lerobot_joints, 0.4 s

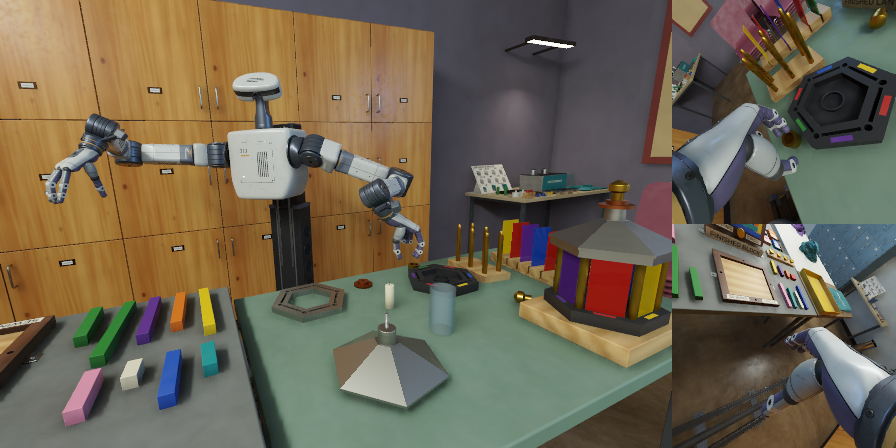R joints 94 57 -80 104 68 -77 47, 601 -270 282, 0 0 -100, 100 0 0, 96, tips 15 -12 123, 21 106 124, 4 106 125, -13 107 122, -28 104 102. L joints -46 58 40 117 38 -114 127, 229 599 62, 1 -1 -100, 61 -79 1, 41, tips 16 -20 124, 23 -76 125, 6 -77 125, -10 -41 65, -22 -39 59. Torso joints 650. Base. Camera 1184 739 368, -91 -36 -21, -36 93 -4
{"right_j1.pos": 94.2, "right_j2.pos": 57.4, "right_j3.pos": -80.4, "right_j4.pos": 103.7, "right_j5.pos": 68.5, "right_j6.pos": -76.5, "right_j7.pos": 47.4, "right_grip.pos": 100, "right_thumb_x.pos": 15.0, "right_thumb_y.pos": -12.0, "right_thumb_z.pos": 123.1, "right_index_x.pos": 21.1, "right_index_y.pos": 105.6, "right_index_z.pos": 124.2, "right_middle_x.pos": 4.0, "right_middle_y.pos": 106.3, "right_middle_z.pos": 125.3, "right_ring_x.pos": -12.5, "right_ring_y.pos": 106.7, "right_ring_z.pos": 121.6, "right_little_x.pos": -28.1, "right_little_y.pos": 104.4, "right_little_z.pos": 102.2, "left_j1.pos": -46.5, "left_j2.pos": 58.3, "left_j3.pos": 39.9, "left_j4.pos": 117.4, "left_j5.pos": 38.0, "left_j6.pos": -114.2, "left_j7.pos": 127.0, "left_grip.pos": 43, "left_thumb_x.pos": 15.7, "left_thumb_y.pos": -20.4, "left_thumb_z.pos": 123.9, "left_index_x.pos": 23.4, "left_index_y.pos": -76.3, "left_index_z.pos": 124.9, "left_middle_x.pos": 6.1, "left_middle_y.pos": -77.3, "left_middle_z.pos": 124.6, "left_ring_x.pos": -9.8, "left_ring_y.pos": -40.6, "left_ring_z.pos": 64.8, "left_little_x.pos": -21.5, "left_little_y.pos": -39.3, "left_little_z.pos": 58.6, "t1.pos": 650.2, "forward.pos": 0.0, "left.pos": 0.0, "turn_left.pos": 0.0}

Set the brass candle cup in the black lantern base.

{"right_j1.pos": 94.2, "right_j2.pos": 57.4, "right_j3.pos": -80.4, "right_j4.pos": 103.6, "right_j5.pos": 68.5, "right_j6.pos": -76.6, "right_j7.pos": 47.4, "right_grip.pos": 100, "right_thumb_x.pos": 14.9, "right_thumb_y.pos": -12.0, "right_thumb_z.pos": 123.1, "right_index_x.pos": 21.1, "right_index_y.pos": 105.6, "right_index_z.pos": 124.3, "right_middle_x.pos": 3.9, "right_middle_y.pos": 106.3, "right_middle_z.pos": 125.3, "right_ring_x.pos": -12.6, "right_ring_y.pos": 106.7, "right_ring_z.pos": 121.6, "right_little_x.pos": -28.1, "right_little_y.pos": 104.3, "right_little_z.pos": 102.2, "left_j1.pos": -47.5, "left_j2.pos": 56.7, "left_j3.pos": 39.7, "left_j4.pos": 113.3, "left_j5.pos": 37.5, "left_j6.pos": -113.0, "left_j7.pos": 130.0, "left_grip.pos": 52, "left_thumb_x.pos": 15.4, "left_thumb_y.pos": -14.1, "left_thumb_z.pos": 124.2, "left_index_x.pos": 23.7, "left_index_y.pos": -79.6, "left_index_z.pos": 125.2, "left_middle_x.pos": 6.1, "left_middle_y.pos": -78.6, "left_middle_z.pos": 125.1, "left_ring_x.pos": -9.8, "left_ring_y.pos": -40.9, "left_ring_z.pos": 65.9, "left_little_x.pos": -21.5, "left_little_y.pos": -39.3, "left_little_z.pos": 59.6, "t1.pos": 649.8, "forward.pos": -0.1, "left.pos": 0.0, "turn_left.pos": 0.0}
